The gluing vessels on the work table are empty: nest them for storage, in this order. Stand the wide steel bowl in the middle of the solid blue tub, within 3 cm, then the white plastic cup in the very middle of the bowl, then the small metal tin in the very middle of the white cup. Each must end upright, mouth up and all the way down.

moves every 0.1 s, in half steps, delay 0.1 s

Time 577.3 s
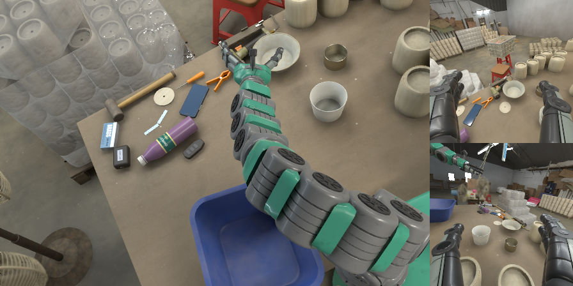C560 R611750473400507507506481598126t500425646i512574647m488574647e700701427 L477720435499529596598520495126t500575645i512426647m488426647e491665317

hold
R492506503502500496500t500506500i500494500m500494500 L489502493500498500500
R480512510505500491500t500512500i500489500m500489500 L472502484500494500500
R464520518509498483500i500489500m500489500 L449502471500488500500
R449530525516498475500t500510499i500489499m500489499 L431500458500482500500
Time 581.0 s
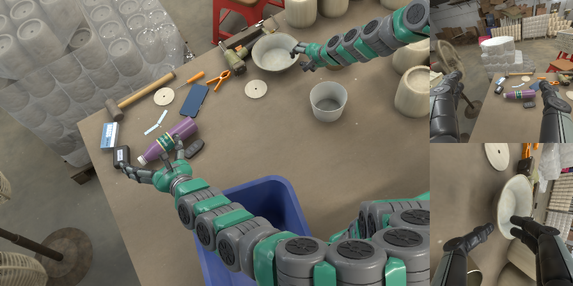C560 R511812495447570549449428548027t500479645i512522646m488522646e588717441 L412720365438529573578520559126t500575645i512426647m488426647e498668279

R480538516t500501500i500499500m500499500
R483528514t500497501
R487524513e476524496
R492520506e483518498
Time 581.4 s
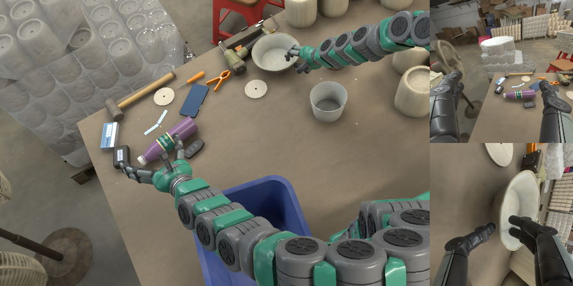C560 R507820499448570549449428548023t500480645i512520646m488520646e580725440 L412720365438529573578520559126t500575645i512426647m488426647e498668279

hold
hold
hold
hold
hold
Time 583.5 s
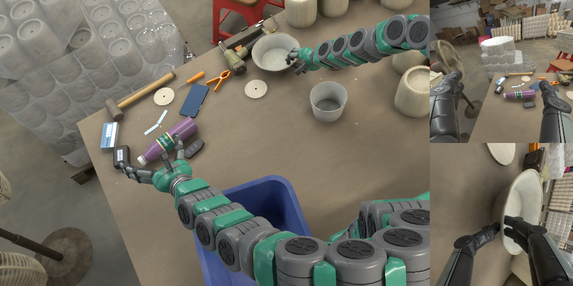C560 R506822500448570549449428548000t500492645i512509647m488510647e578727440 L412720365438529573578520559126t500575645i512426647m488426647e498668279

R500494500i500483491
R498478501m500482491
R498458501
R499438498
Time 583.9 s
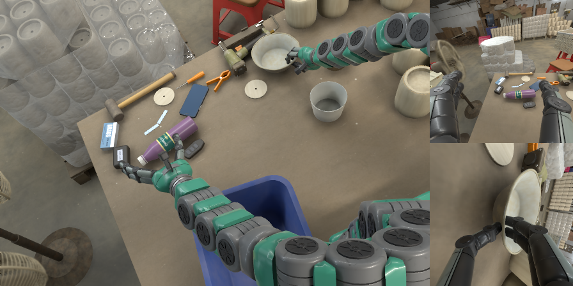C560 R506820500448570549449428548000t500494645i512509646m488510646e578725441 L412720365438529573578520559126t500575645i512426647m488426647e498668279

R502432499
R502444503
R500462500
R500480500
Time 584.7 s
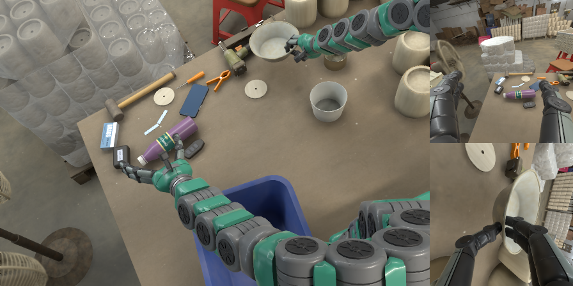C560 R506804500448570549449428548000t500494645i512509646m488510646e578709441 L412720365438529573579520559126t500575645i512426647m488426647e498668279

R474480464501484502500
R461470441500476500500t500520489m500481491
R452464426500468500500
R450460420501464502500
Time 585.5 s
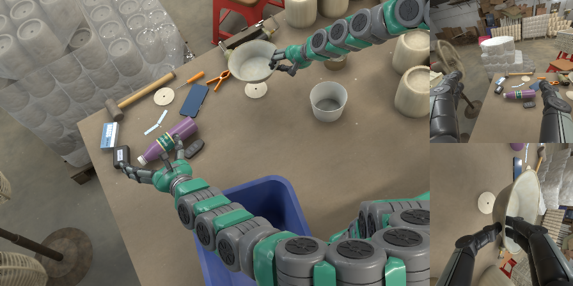C560 R490791473433569527436428525000t500494645i512509646m488510646e579701434 L412720365438529573579520559126t500575645i512426647m488426647e498668279

R458456411498462501500
R460460407500460503500
R464464406500460503500
R467472404498460501500
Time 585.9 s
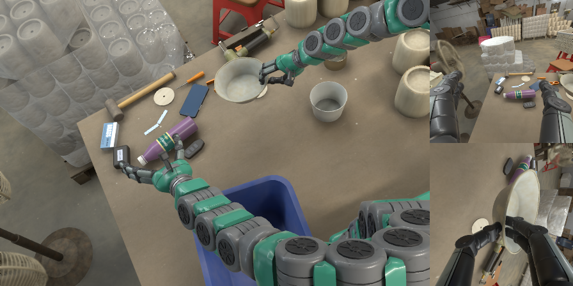C560 R481782453428569507432427507000t500494645i512509646m488510646e578696429 L412720365438529573578520559126t500575645i512426647m488426647e498668279

R467480404498460501500e479494483
R472488400500460503500e475500484
R476494402498460504500
R479498402497460502500
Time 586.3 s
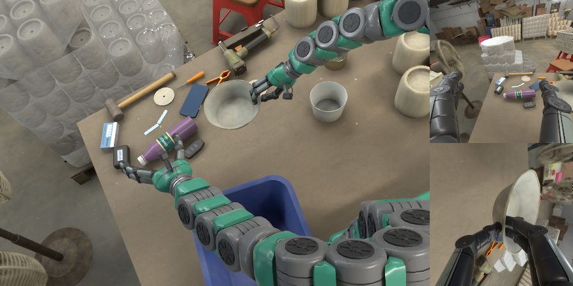C560 R475778431429569486433427487000t500494645i512509646m488510646e574693425 L412720365438529573578520559126t500575645i512426647m488426647e498668279

R480500404498460501500
R483500404500460503500
R488500400498460501500
R490500403498462501500
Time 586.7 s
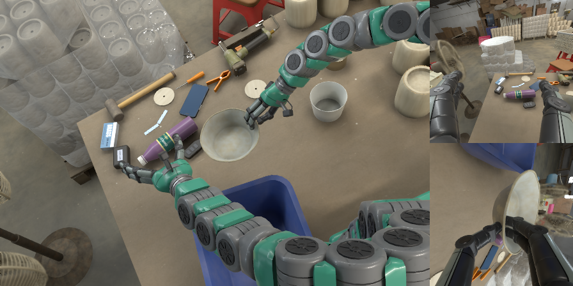C560 R471777409435568465440427468000t500494645i512509646m488510647e567695420 L412720365438529573578520559126t500575645i512426647m488426647e498668279

R492500402498460501500
R496500404498460501500
R500500406498462501500
R504502405498462501500
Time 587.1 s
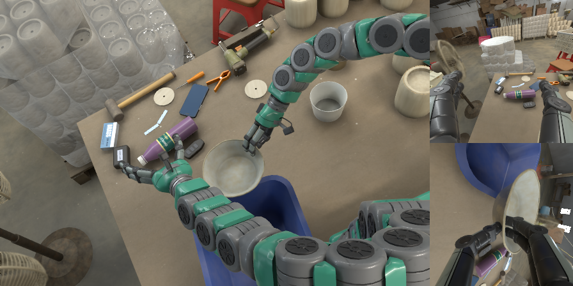C560 R470777388448568448452426452000t500494645i512509646m488510646e558696413 L412720365438529573578520559126t500575645i512426647m488426647e498668279

R505502407498462501500
R508500410497462500500t500519490i500482491
R505498419498466501500
R506498437498474501500
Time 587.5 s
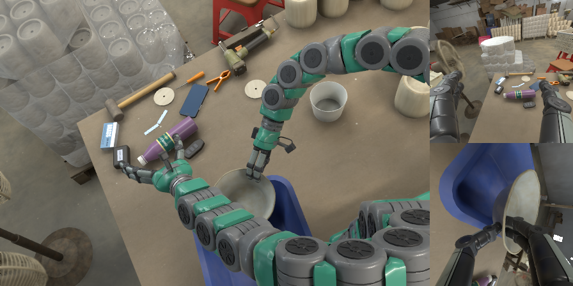C560 R471778367465567435468426441000t500494645i512509646m488510647e549697405 L412720365438529573578520559126t500575645i512426647m488426647e498668279

R506500459498482501500
R505500478497490500500
hold
hold
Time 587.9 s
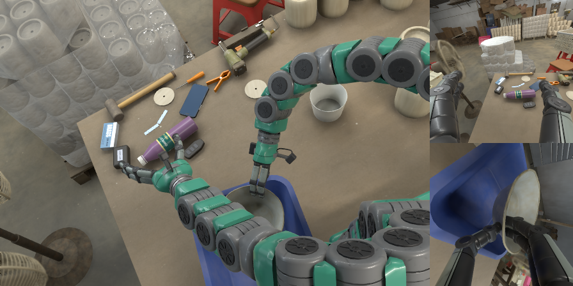C560 R473777357475567430477426437000t500494645i512509646m488510647e544698399 L412720365438529573578520559126t500575645i512426647m488426647e498668279

R500500503498500501500
hold
hold
R497510492506500498500
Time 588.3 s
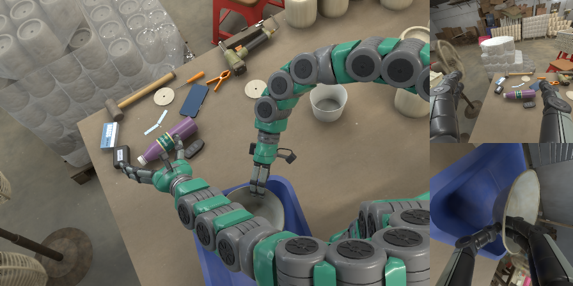C560 R473777357475566429478425438000t500494645i512509646m488510647e544698400 L412720365438529573578520559126t500575645i512426647m488426647e498668279

R495522484515500496500
R494532477522498493500
R495538471528496491500
R492540468531498491500
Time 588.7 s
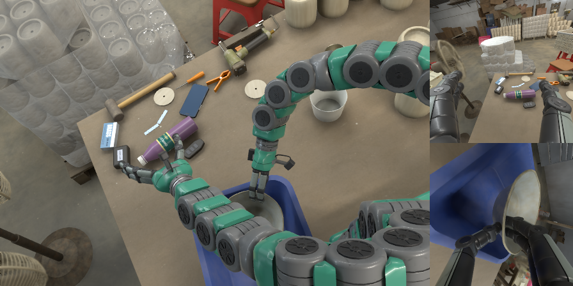C560 R472782354478574436476432430000t500494645i512509646m488510646e541696394 L412720365438529573578520559126t500575645i512426647m488426647e498668279

R492540468529498492500
R494544469529498492500m500480490
R493550472528498493500
R495556481518500496500
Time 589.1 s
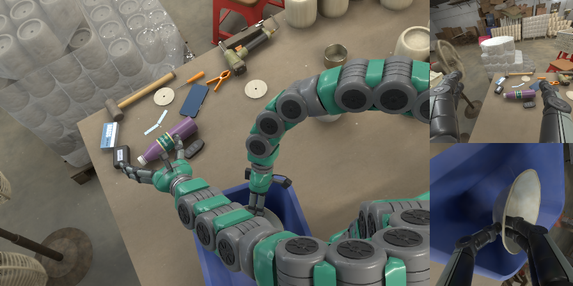C560 R471792347484588454473452417000t500494645i512509646m488510646e533694378 L412720365438529573578520559126t500575645i512426647m488426647e498668279

R498560491507500499500
R500558497
R500552500
R501544502
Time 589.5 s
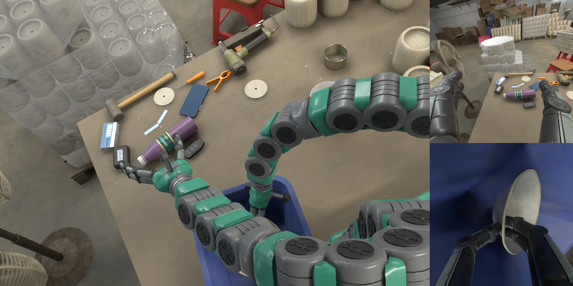C560 R470805345486591462473459413000t500494645i512509646m488510646e528700372 L412720365438529573578520559126t500575645i512426647m488426647e498668279

R503538500
R502536499
R500534500
R498532501
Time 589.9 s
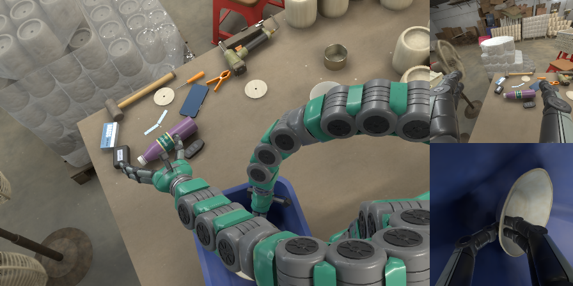C560 R471814345486591462473459413000t500493645i512508646m488508646e526706372 L412720365438529573578520559126t500575645i512426647m488426647e498668279

R500528500
R502518499m500483491
hold
hold
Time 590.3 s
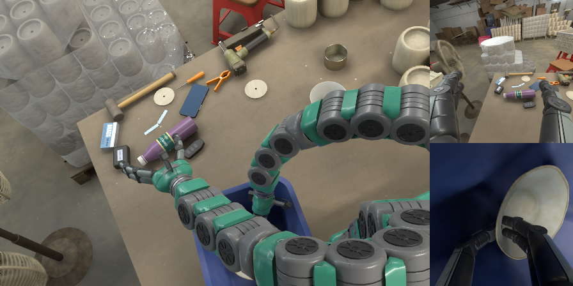C560 R470820345486591461473459413000t500493646i512507645m488508645e524711372 L412720365438529573578520559126t500575645i512426647m488426647e498668279

hold
Rt500511495i500492496m500492496
Rt500501500i500499500m500499500
Rt500499500i500501500m500501500
Rt500498500i500502500m500501500
Rt500498499m500502499
Rt500498500i500503500m500503500
Rt500490499i500509500m500510500
Rt500489500i500511501m500510501
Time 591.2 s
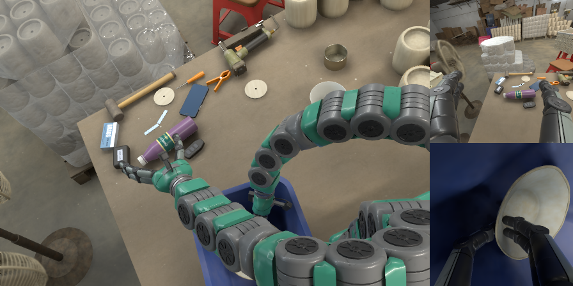C560 R470820345486591462473459413004t500489646i512510646m488510645e525711372 L412720365438529573578520559126t500575645i512426647m488426647e498668279

Rt500491500i500508501m500507501
Rt500496500
hold
Rm500501500
R501492504
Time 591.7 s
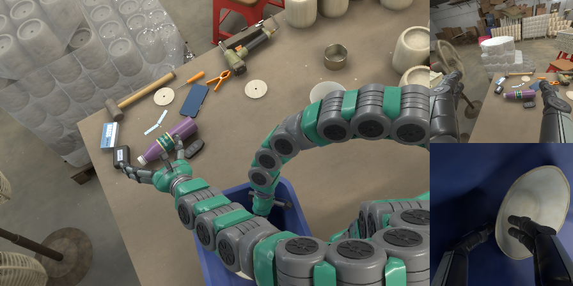C560 R470820345486591462473459413023t500479646i512519647m488519646e524711372 L412720365438529573578520559126t500575645i512426647m488426647e498668279

R503478510
R506464513
R504452515
R502440516
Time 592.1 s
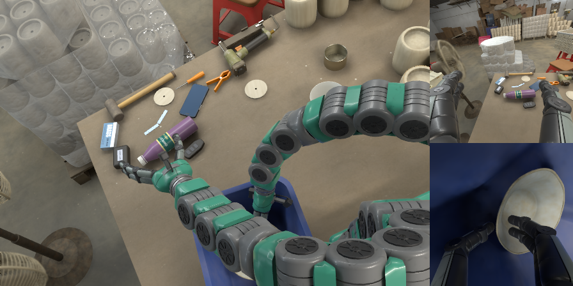C560 R471816347486591462473459413024t500479646i512519647m488520646e526707373 L412720365438529573579520559126t500575645i512426647m488426647e498668279

R504428515
R505420516
R508416519500500497500
R509414524
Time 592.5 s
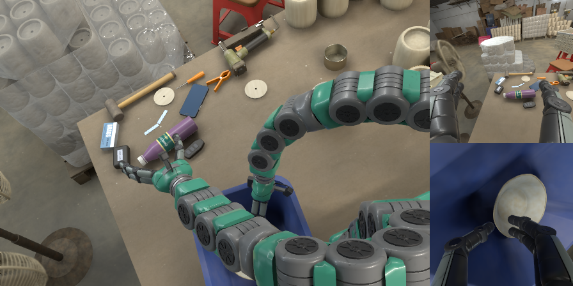C560 R472800350486591462473459413024t500479646i512519647m488520646e531696375 L412720365438529573579520559126t500575645i512426647m488426647e498668279

R511418530
R512432534
R507450528
R505470516
